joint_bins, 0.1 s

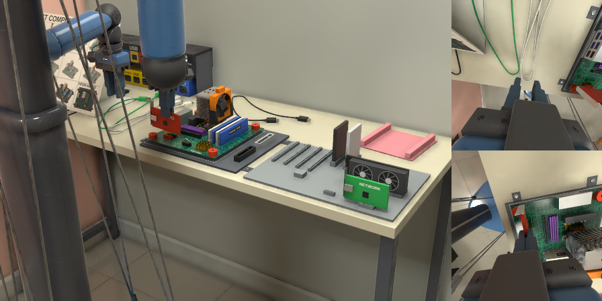R joints -40 -4 100 3 -94 -49, 334 14 920, 0 6 -100, 100 0 0, 5. L joints 2 -14 112 0 -98 -2, 349 225 934, 0 0 -100, 0 -100 0, 26. Torso joints 845. Base. Camera -798 -1001 1489, 74 53 -42, 58 -82 -3

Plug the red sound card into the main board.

129 127 128 129 130 127 0 128 128 128 128 128 128 72 128 128 128 128
